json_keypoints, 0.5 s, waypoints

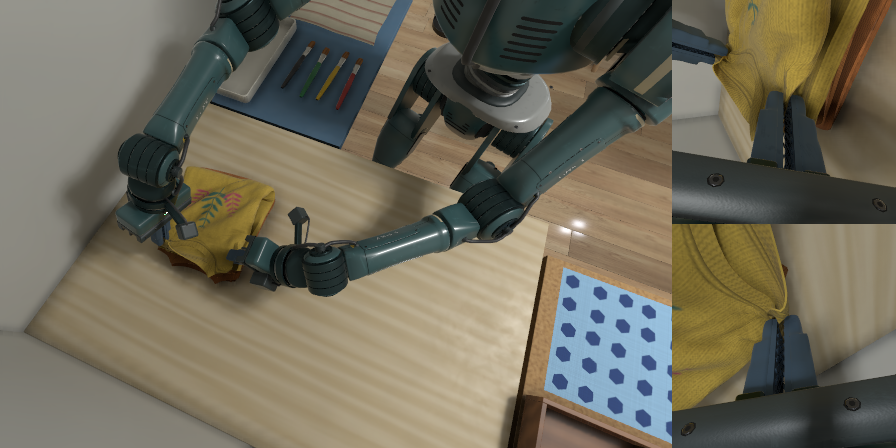R 689 -239 82, 37 -10 -92, 92 22 34, 4. L 618 -107 76, 35 -77 -54, -22 49 -84, 4. Base. Camera 631 146 684, -29 -25 -93, -68 74 1
{"right": {"points": [644.4, -227.3, 192.9, 677.7, -241.8, 78.0, 699.3, -236.7, 86.0]}, "left": {"points": [575.2, -14.9, 140.0, 615.0, -101.2, 65.7, 620.3, -112.7, 85.9]}, "base": [0.0, 0.0, 0.000]}

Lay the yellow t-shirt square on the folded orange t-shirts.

{"right": {"points": [648.7, -225.5, 196.0, 676.8, -241.3, 79.0, 709.3, -233.6, 91.2]}, "left": {"points": [575.3, -14.8, 140.1, 614.9, -100.6, 65.1, 620.6, -113.0, 86.6]}, "base": [0.2, 0.0, 0.000]}
